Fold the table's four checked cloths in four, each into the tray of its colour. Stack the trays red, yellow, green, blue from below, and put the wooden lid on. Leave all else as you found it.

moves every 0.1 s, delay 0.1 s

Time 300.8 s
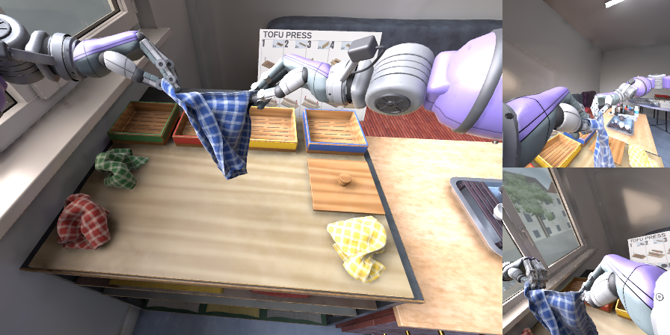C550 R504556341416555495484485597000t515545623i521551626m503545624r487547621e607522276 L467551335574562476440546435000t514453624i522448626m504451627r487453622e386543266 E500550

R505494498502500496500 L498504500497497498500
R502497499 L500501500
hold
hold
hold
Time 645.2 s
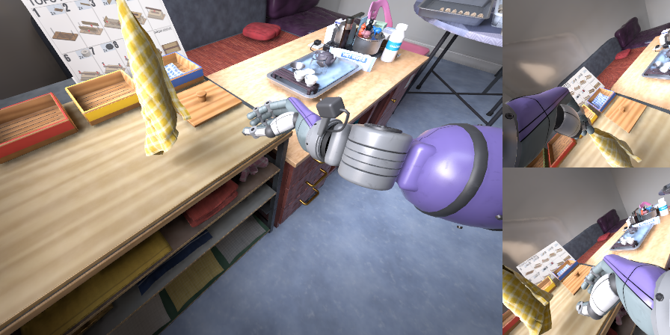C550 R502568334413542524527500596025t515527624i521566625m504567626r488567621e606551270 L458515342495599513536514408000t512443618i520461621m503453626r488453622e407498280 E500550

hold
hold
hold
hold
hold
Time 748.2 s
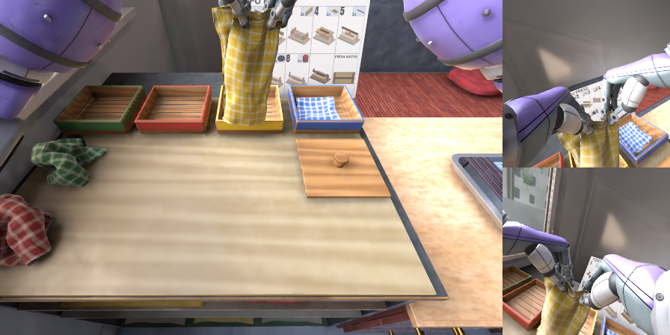C550 R510532362458588524488469594000t514538625i521549625m505549627r488547621e586537290 L497532362543588522485531406000t516456625i522445627m503452626r487453622e421540295 E500550

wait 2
R501500504 L501500504
R503500509 L502500509
R505500515501500499500 L504500515501500501500
R506500518 L505500518
R505500518501499499500 L505500518502500501500
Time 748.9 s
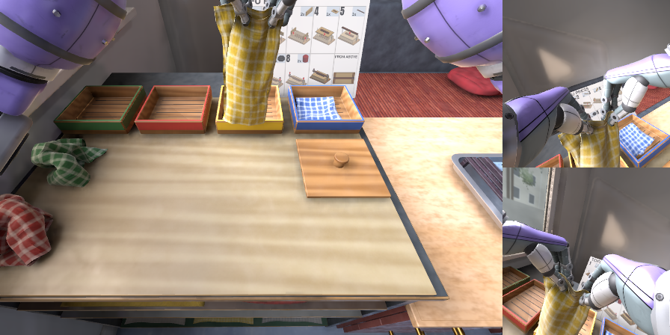C550 R511532364458588524488469594000t514538625i521549625m505549627r488547621e585537291 L498532365543588522485531406000t516456625i522445627m503452626r487453622e423540296 E500550

R505499517501499500500 L504500517
R505499515502500500500 L503500514
R504500512502500499500 L503499512502499501500
R503500509 L502500509
R502500506501499499500 L502500507
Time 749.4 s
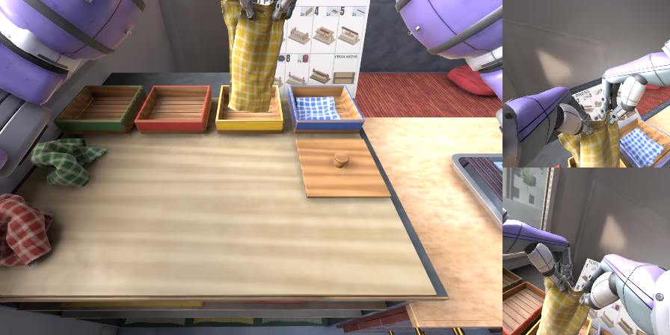C550 R514532374459588525487467593000t513538625i521549625m505549627r488547621e583536292 L501532374541588524485533407000t516456625i523445627m503452626r487453622e428538298 E500550

R502501504 L501501504501500500500
R501503501501500500500 L500502501
R500506499 L499506500
R500509499 L499509499
R501511499 L500511499
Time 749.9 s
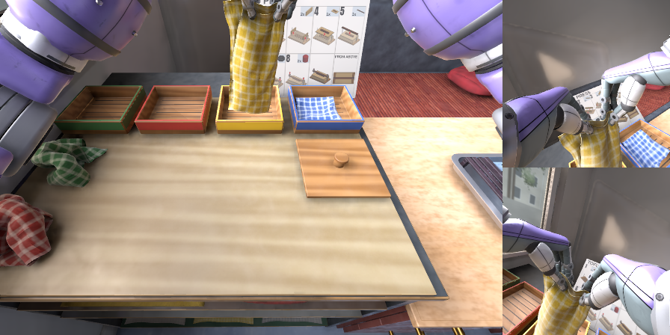C550 R514533375460588526486466593000t514538625i522549625m504549627r488547621e582537293 L501533376541588526485534407000t516456625i523445627m503452626r487453622e429539298 E500550

R501512499 L500511499
R501512499 L500512499
R500510498 L499511499
R500510497 L499511498
R500511497 L499511497
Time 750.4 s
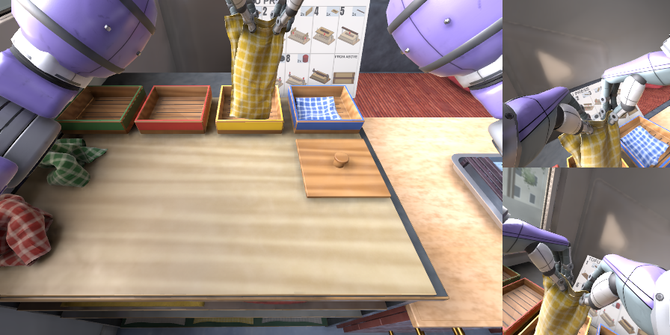C550 R514538375460588526486466593000t514538625i522549625m504549627r488547621e584540291 L501538375541588526485534407000t516456625i523445627m503452626r487453622e428543297 E500550

R501511498 L500511497
R501510498 L500510499
R501511501 L500511502
R500510503501500500500e502501499 L499509504501500500500
R500507503e502500499 L499506503
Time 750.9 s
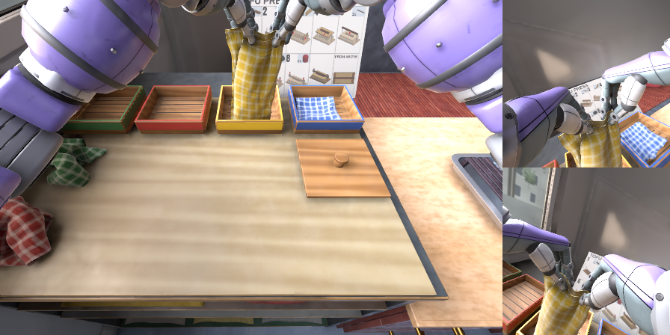C550 R514544374460588526486466593000t514538625i522549625m504549627r488547621e585543290 L501544374541588526485534407000t516456625i523445627m503452626r487453622e427546296 E500550

hold
L500500500
hold
hold
R501502504501500500500 L500503504501500500500
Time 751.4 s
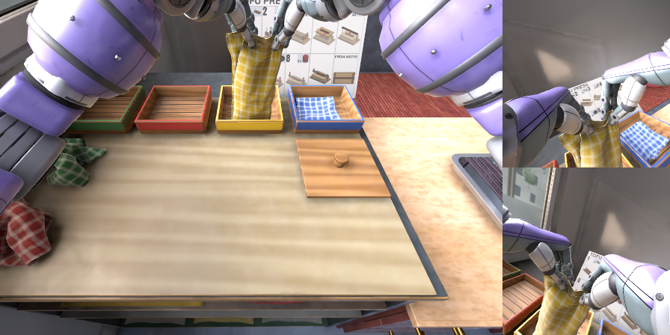C550 R514546375460587527486465593000t514538625i522549625m504549627r488547621e585544290 L501546375541587527485535408000t516456625i523445627m503452626r487453622e427547296 E500550

R501504509502500501500 L500506508502500500500
R501506512502500501500 L500507512502500500500e502500501
R501505513503500501500 L499505513503500500500e502499501
R501504514503500500500 L499503514503500499500
R501504514503500500500 L499504515503500499500
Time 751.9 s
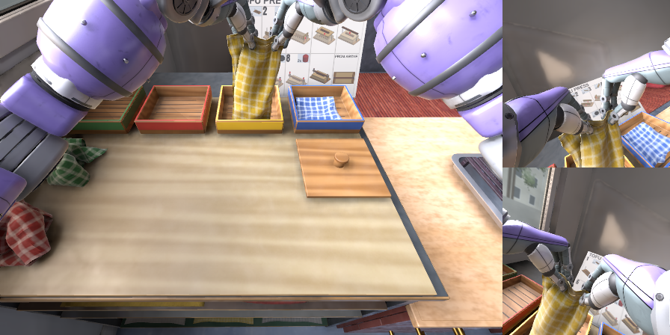C550 R514548379459586530486462591000t514538625i522549625m504549627r488547621e584545290 L501548379541586529484538409000t516456625i523445627m503452626r487453622e428547296 E500550

R500505514504500500500 L499506515504500499500
R500507514504500501500 L500507514504500500500
R501508514504500501500 L500508514504499500500
R501509514504500501500 L500509514504499499500
R500510514504500500500 L499510514504500499500
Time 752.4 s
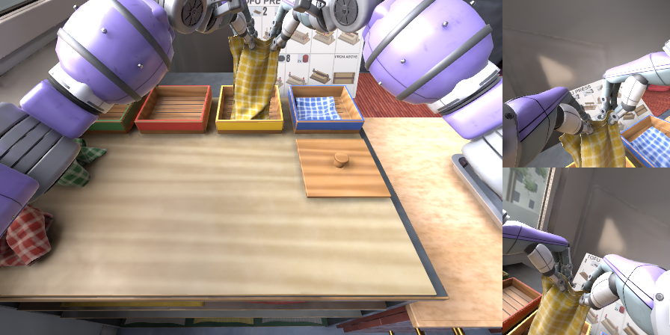C550 R514551387458584535487456589000t513538625i521549625m504549627r488547621e581547292 L501551387542584534485544411000t516456625i523445627m503452626r487453622e431549296 E500550

R500511514504500500500 L499511514504500499500
R500511514505500501500 L499512514504500499500
R500512515505500501500 L498513514505500499500
R500512515505500501500 L498512514505500500500
R500513514504500501500 L498513514504500500500
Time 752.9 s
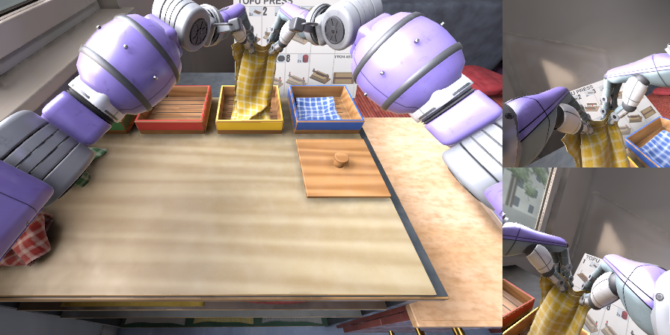C550 R514556394457581541487450585000t513538625i521549625m504549627r488547621e577550292 L501557394543581540486550415000t516456625i523445627m503452626r487453622e434552296 E500550

R501514514504500501500 L499514514504500499500
R500514513504500500500 L499515513504499499500
R500515512504500500500 L499515513504499499500
R500514512504500501500 L498514512503500500500
R500515512503500501500 L498514512503500500500
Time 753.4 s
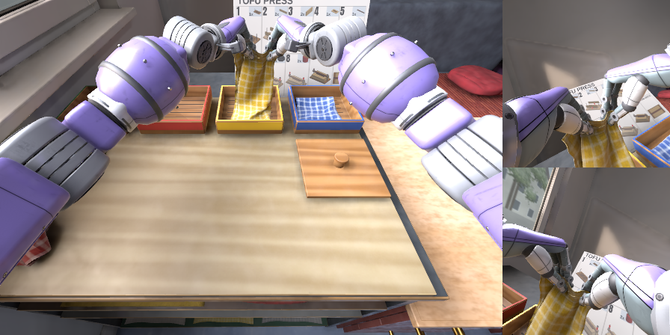C550 R514563401457577546487444582000t513538625i521549625m504549626r488547621e572552293 L501564401544577546486556419000t516456625i523445627m503452626r487453622e438554296 E500550

R500515512503500500500 L499514512503500499500
R500516511503500500500 L499516511503500499500
R500515511 L499515510
R500513509502500500500 L499513509502500500500
R501509506502501500500 L499509507
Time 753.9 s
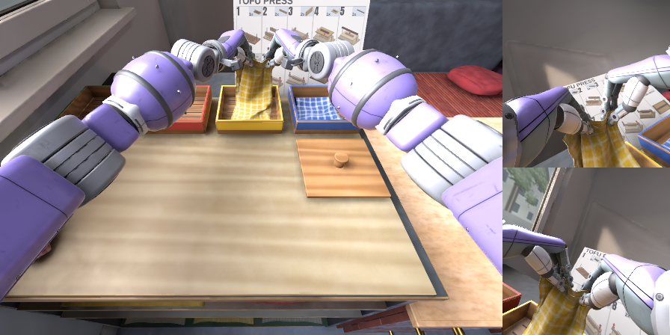C550 R513571407456575550488440579000t513538625i521549625m504549626r488547621e565553295 L501572407545575549486560421000t516456625i523445627m503452626r487453622e443554297 E500550

R501505503
L499501501501499500500
hold
hold
hold
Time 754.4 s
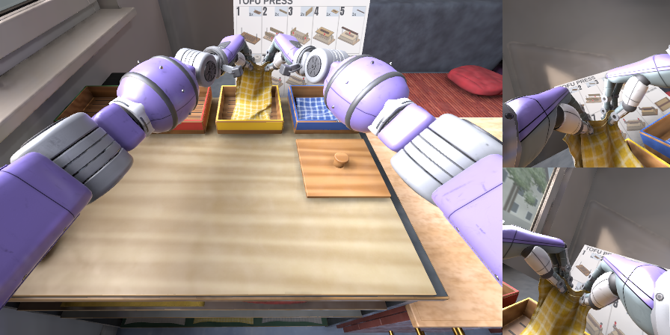C550 R513574409456574551488439578000t513538625i521549625m504549626r488547621e563553296 L501574409544574551487562422000t516456625i523445627m503452626r487453622e446553298 E500550

hold
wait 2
R500502499499500499500 L499501499498500500500
R499505497497501498500e503497500 L499504497496499501500
R498508494495502497500e505498500 L498506494494498502500
R499508493493503497500 L497508492493497503500
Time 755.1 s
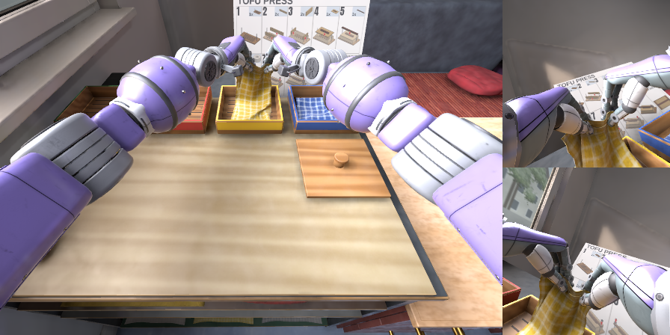C550 R513575408457575550488440579000t513538625i521549625m504549626r488547621e563553296 L500575408544575549487560421000t516456625i523445627m503452626r487453622e446553298 E500550

R499507491493502497500 L497507491492498503500
R499505489493500497500 L497505490493499503500
R499505487493499497500 L498504488493500503500
R499505486493499497500 L498504487493501502500
R500504486493499498500 L498504486493501502500
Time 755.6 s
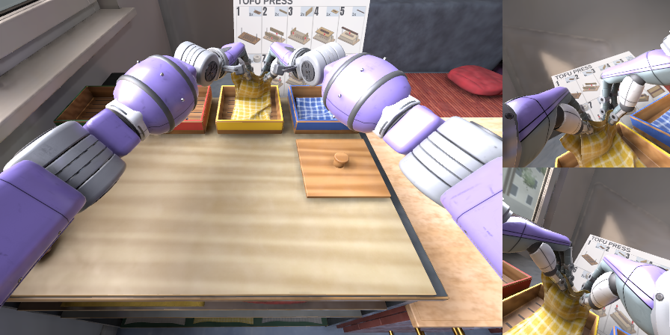C550 R512579403462583542487451586000t513538625i521549625m504549626r488547621e566553295 L499579403538583541486549414000t516456625i523445627m503452626r487453622e442556297 E500550

R500504486493499498500 L498504486493501502500
R500505487493499498500 L498505487493501503500e490498499
R500506487494499497500 L498506488494501502500e490498499
R499507488 L498507488496501502500
R499509488498499498500 L497508488498501502500
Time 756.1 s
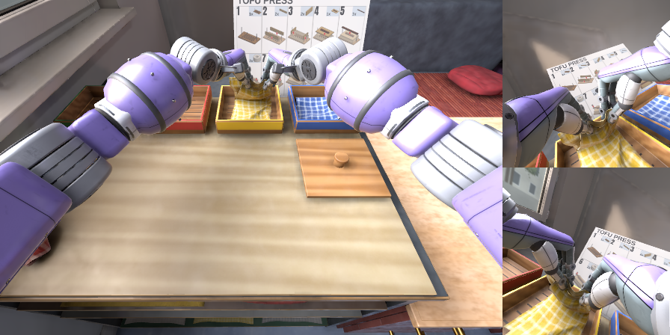C550 R512581395465589531484462591000t513538625i521549625m504549627r488547621e570554294 L499581395536589530483538409000t516456625i523444627m503452626r487453622e438556296 E500550

R500511489498499498500 L498510489499501502500
R500511489498498498500 L498511490499501502500
R500512490 L498512490498501502500
R500512490499499498500 L498511491
R501511492498499498500 L498511492498500501500
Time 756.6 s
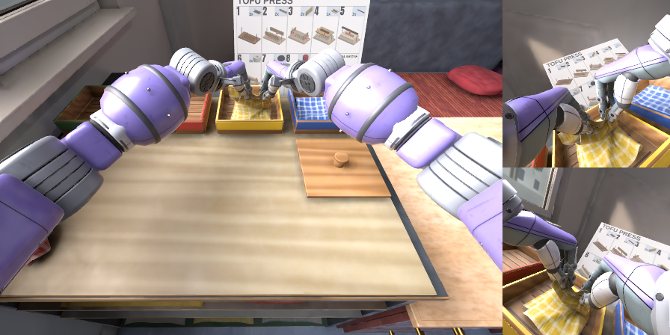C550 R511587390467590528482464592000t513538625i522549625m504549627r488547621e572557292 L498587389533590527480535408000t516456625i523444627m503452626r487453622e434559294 E500550

R501512493 L498513493498500501500
R501513493498500499500 L499513494498500501500
R501514494498500499500 L499513495498500501500
R501511496 L499511496
R501509497498499500500 L498509497
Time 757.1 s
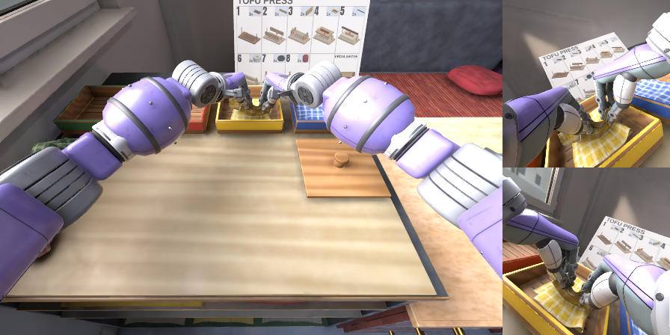C550 R511593386469591526481468593000t513538625i522549625m504549627r488547621e573560290 L498593386532591524480532407000t516456625i523444627m503452626r487453622e433562292 E500550

R501505498 L498505499499500500500
hold
L499500500
hold
R500500500 L500500500
hold
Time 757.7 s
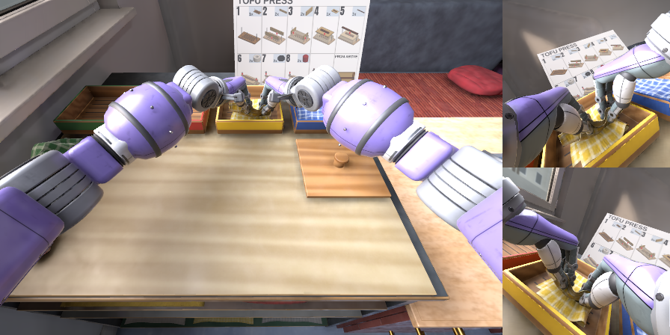C550 R511595386468592524481469593000t513538625i522549625m504549627r488547621e573561290 L498595385532592523480531407000t516456625i523444627m503452626r487453622e433563291 E500550

hold
hold
R500500500 L500500500
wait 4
Rt507540478i497478488m501488492r500502501 Lt504461478i496528487m502511493r500498500
Rt504521490i499493496m500499496r499508501 Lt501482491i497514494m501500497r500492500
Rt502500498i500510501m500510499r500515501 Lt499505498i499497499m501489499r500487500
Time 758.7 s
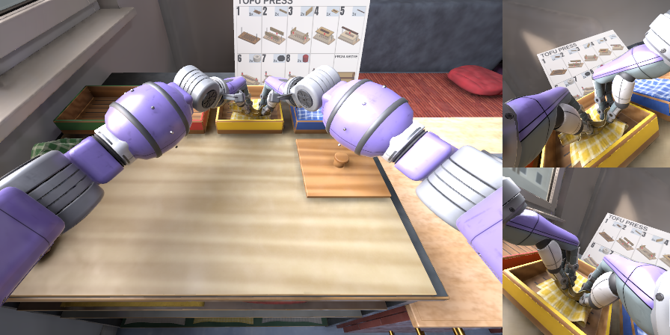C550 R511595386468592524480469593000t513538625i521549625m503549626r488548622e573561290 L498595385532592523480531407000t516456625i522444627m504451626r487452622e433563291 E500550

Rt502492499i499513500m501513500r500511500 Lt499513499i499493498m500488499r500490500
Rt502490500i499513499m501512500r500509500 Lt499515500i500493498m500487500r500491500
Ri499508499m500507500 Lm500493500r500495500
Rt500497501i500502500m500502500 Lt500504500i500498500m500498500
Rm500499500
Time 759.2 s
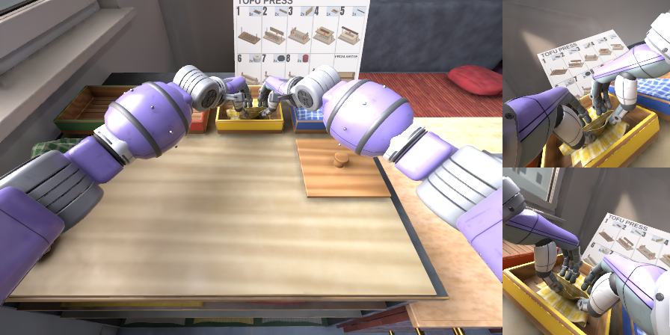C550 R511595386468592524480469593018t515531624i521564625m504564625r487562622e573561290 L498595385532592523480531407018t515470624i521437625m504437625r487438622e433563291 E500550

Lt500499500i500501500
Li500501500
hold
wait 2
R501500497 L499500498
R501500495 L498500496
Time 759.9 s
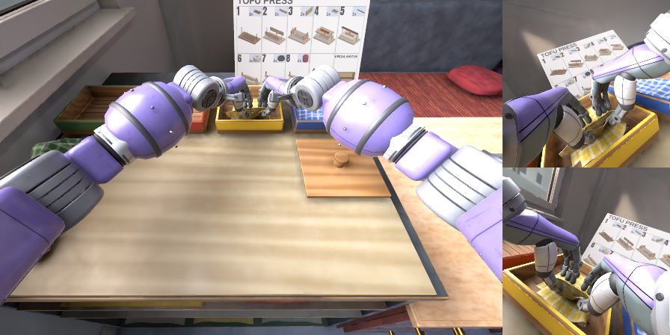C550 R511595386468592524480469593017t515531625i521563625m504562625r487563622e573561290 L498595385532592523480531407016t515469624i521438625m504437625r487437622e433563291 E500550

R501500493 L497500493
R501499492 L499500492
R501499492 L499500492
R500499492 L500499493
R499496493 L500495494
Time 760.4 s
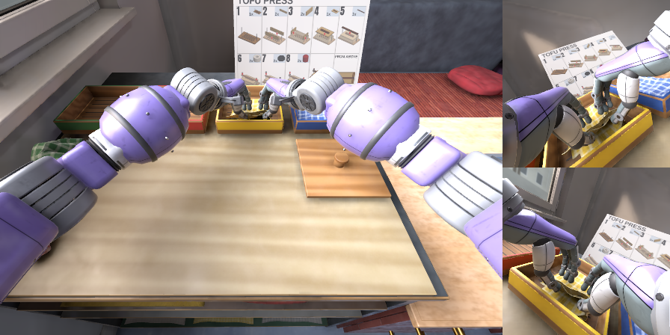C550 R511595382468592524480469593017t515531625i521563625m504562625r487563622e576562288 L497595382532592523480531407016t515469624i521438625m504437625r487437622e430565290 E500550

R500493494 L500493494
R501491495 L500491495
R500490495 L500490495
R499489495 L500489495
R499488495 L500488495
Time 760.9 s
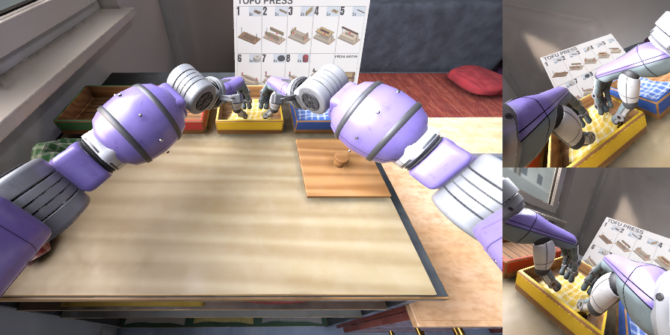C550 R511591379468592524480469593017t515531625i521563625m504562625r487563622e579562287 L497591379532592523480531407016t515469624i521438625m504438625r487437622e428565289 E500550

R500488495 L500488495
R501487495t500498500i500502500m500502500r500502500 L500486495t500502500i500498500m500498500r500498500
R502484494 L499484494
R503481492 L497481492
R505478490 L494478490
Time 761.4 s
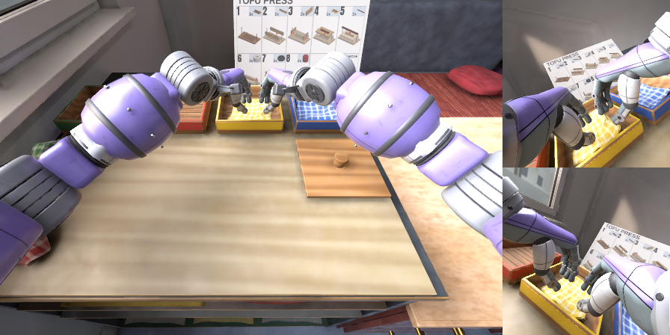C550 R511585377468592524480469593018t515530625i521563625m504563625r487564622e581560286 L497585377532592523480531407018t515470624i521437625m504437625r487437622e425563289 E500550

R508473489 L492473489
R512469487e517485497 L489470487e484485499
R514469486e518484496 L487468486
R512473488e515487496 L488473488
R509479491500500500500e510490497 L491479491
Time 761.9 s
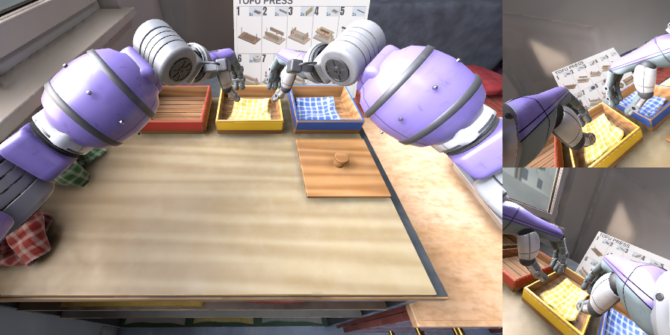C550 R516571370468592524481469593021t515529625i521565625m504564625r487565622e588554285 L493571370532592524480531407020t515471624i521436625m504436625r487436622e418558288 E500550

R505488496 L495489496
L498496499
hold
L500500500
B499500500
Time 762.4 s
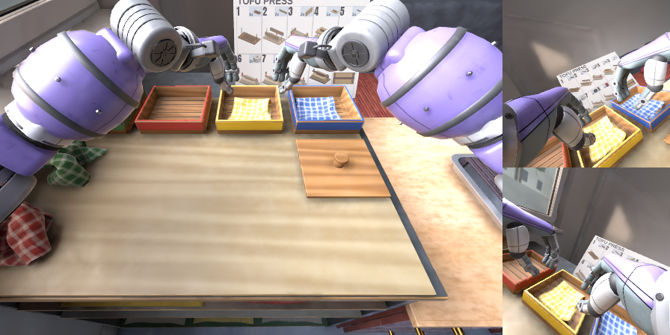C550 R518565368468592524481469593021t515529625i521565625m504564625r487565622e591552284 L490565368532592523480531407020t515471624i521436625m504436625r487436622e416555288 E500550

B493500500
R500500499 B481500500
B467501500
B454501500
B445501500
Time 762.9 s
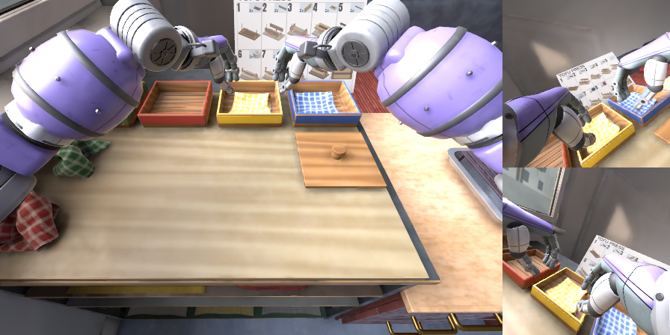C551 R518565368468592524480469593021t515529625i521565625m504564625r487565622e591551286 L490565368532592523480531407020t515471624i521436625m504436625r487436622e416555290 E500550

B438501501
B435501501
B435501500
B440501500
B446501500
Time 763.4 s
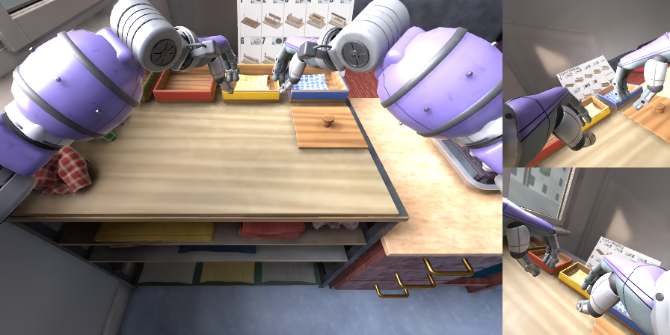C550 R518565368468592524481468593021t515529625i521565625m504564625r487565622e591552288 L490565368532592524480531407020t515471624i521436625m504436625r487436622e416555291 E500550

B456500500
B468500500
B482500500
hold
hold
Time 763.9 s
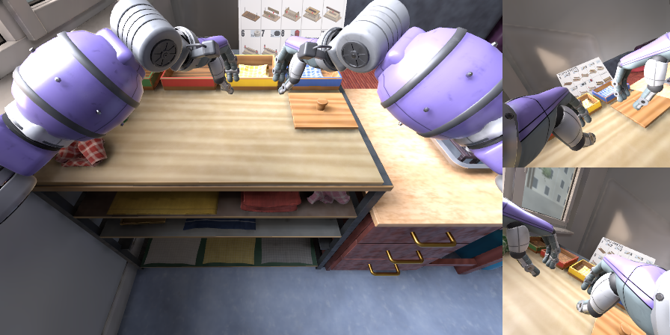C550 R518565368468592525481468593021t515529625i521565625m504564625r487565622e591552285 L490565368532592524480531407020t515471624i521436625m504436625r487436622e416555289 E500550

hold
hold
hold
hold
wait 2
L499501501501499499500
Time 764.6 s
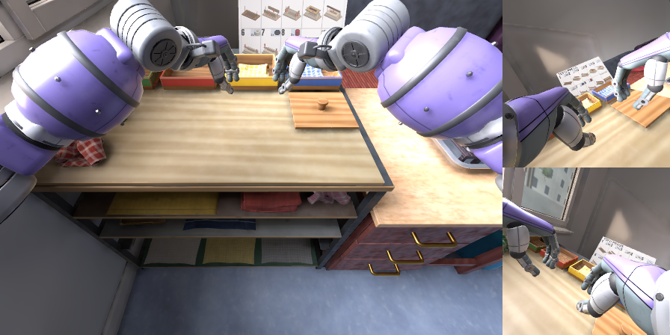C550 R518565368468592524481469593021t515529625i521565625m504564625r487565622e591552284 L490565368532592523480531407020t515471624i521436625m504436625r487436622e416555288 E500550

L498503502501498498500
L496506503502497497500e500512495
L493508504504495496500e501518492
L490511504505493495500e500523488
L487512505506491494500e500526485
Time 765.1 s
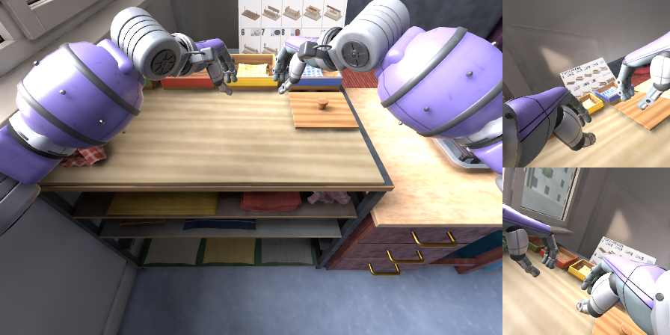C550 R518565368468592524481469593021t515529625i521565625m504564625r487565622e591552284 L488567369535590528485534407020t515471624i521436625m504436625r487435622e415559286 E500550

L482515505507489494500e500530481
L477516504509488493500e500532477
L471518502510487493500e499534472
L465520499510486494500e500535467
L460520495510485495500e500534464
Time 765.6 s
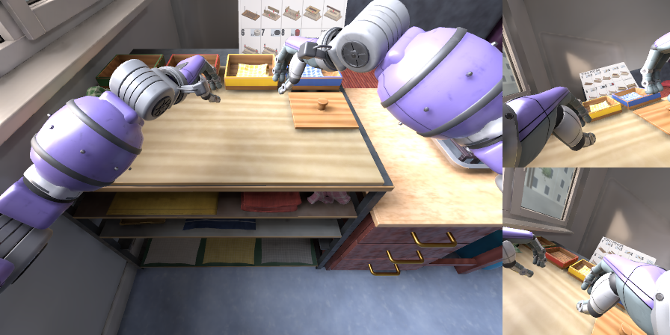C550 R518565368468592524481469593021t515529625i521565625m504564625r487565622e591552284 L478574372538580546508547412020t515471624i521436625m504436625r487435622e415575275 E500550

L454521490511483497500e500533459
L449522486511483499500e500530455
L446521480511483501500e500527452
L444521474510484504500e500524449
L445519469510485506500e500519448
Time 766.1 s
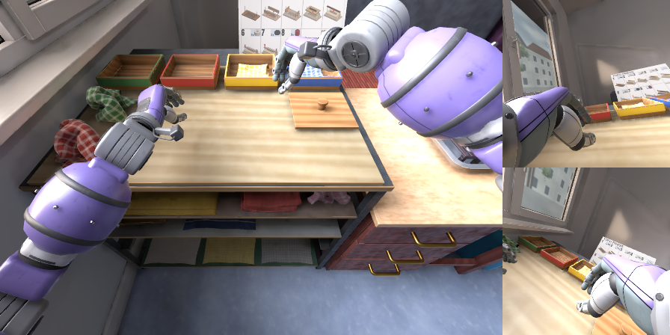C550 R518565368468592524481469593021t515529625i521565625m504564625r487565622e591552284 L453584367525567570533562429020t515471624i521436625m504436625r487435622e414591254 E500550

L446517465509486508500e500514447
L448515461508487511500e500510447
L454512461506489512500e501505450
L459510461505491513500e501501453
L464508461503493514500e500498455
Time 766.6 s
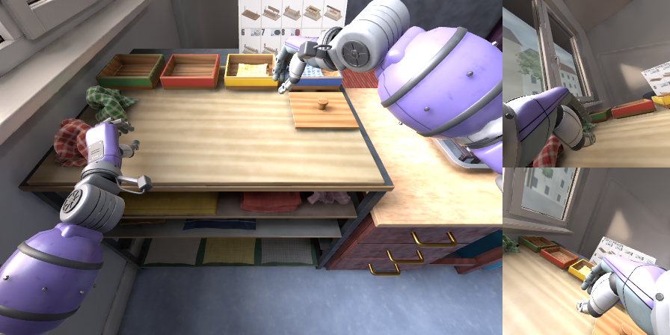C550 R518565368468592524480469593021t515529625i521565625m504564625r487565622e591552284 L425592350497558582537577447020t515471624i521436625m504436625r487435622e413597227 E500550

L470505464502494514500e500496460
L475503468501496512500e500495466
L480502473500497511500e500494471
L484502477500498510500e500494476
L489501483500499508500
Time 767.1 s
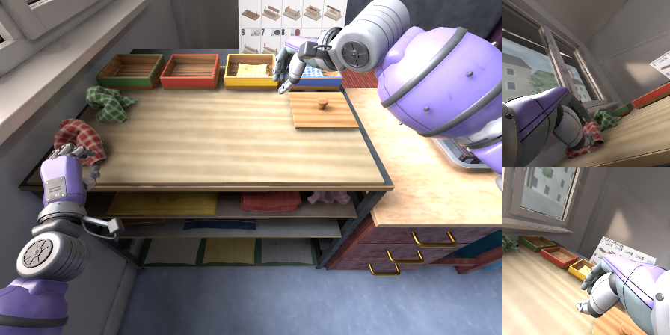C550 R518565368468592524481469593021t515529625i521565625m504564625r487565622e591552284 L409594332478552583523585453020t515471624i521436625m504436625r487435622e412594207 E500550

L492501489499499505500
L496501494
hold
hold
L500500500
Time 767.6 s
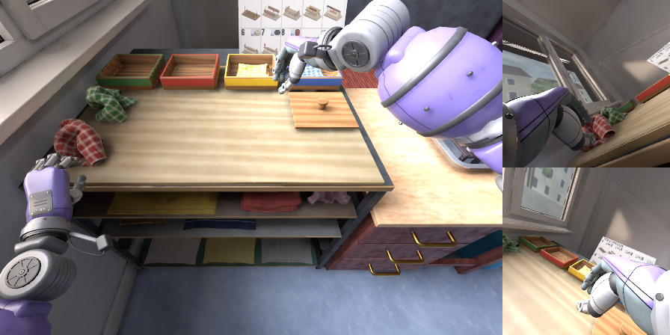C550 R518565368468592524481469593021t515529625i521565625m504564625r487565622e591552284 L405594327472550582516586452020t515471624i521436625m504436625r487435622e412593201 E500550

hold
L501499501500499500500t500504500i500496500m500496500r500495500
L506498506501496500500t500508500i500492500m500492500r500492500
L510497511501493501500t500507500
L512496515501489501500
L512496518501486501500
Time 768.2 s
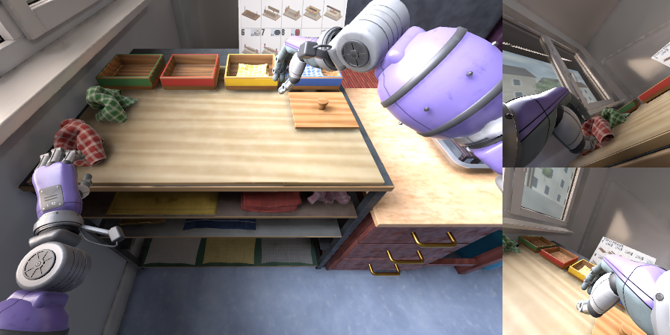C550 R518565368469592524481469593021t515529625i521565625m504564625r487565622e591552284 L408593329466549580519587454034t515478624i521429625m504428625r487428622e415595204 E500550

L510498519501484500500e528518533
L505500518500485500500e526514532
L499502516501487501500
L495505513501489501500
L492507510501491501500
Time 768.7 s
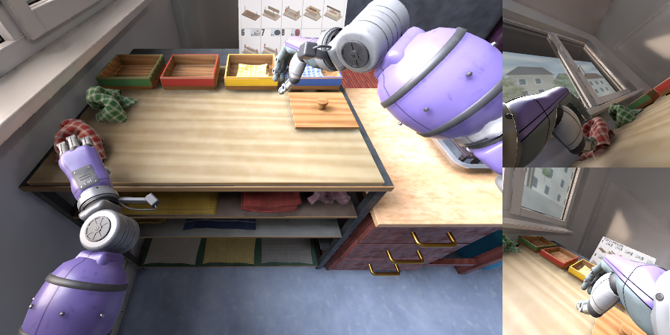C550 R518565368469592524481469593021t515529625i521565625m504564625r487565622e591552284 L410593338446547570529588462036t515479624i521428625m504428625r487428622e428603220 E500550

L492506506501494501500
hold
L499501500500499500500
L500500500
hold
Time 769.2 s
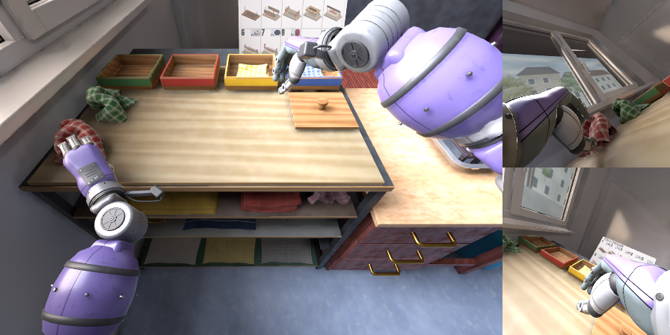C550 R518565368468592524481469593021t515529625i521565625m504564625r487565622e591552284 L407595340441546566531589465036t515479624i521428625m504428625r487428622e432605225 E500550

hold
L499502500
L499503501
L499504501
L500504501
L499505501499500499500
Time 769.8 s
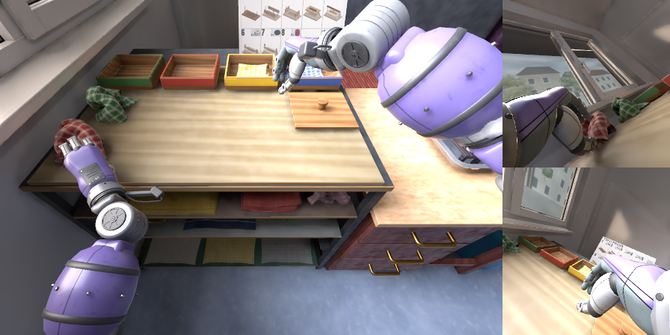C550 R518565368468592524481469593021t515529625i521565625m504564625r487565622e591552284 L407596341441546566531589465036t515479624i521428625m504428625r487428622e432605225 E500550

L499504501
L499504501
L500504501
hold
L500500500
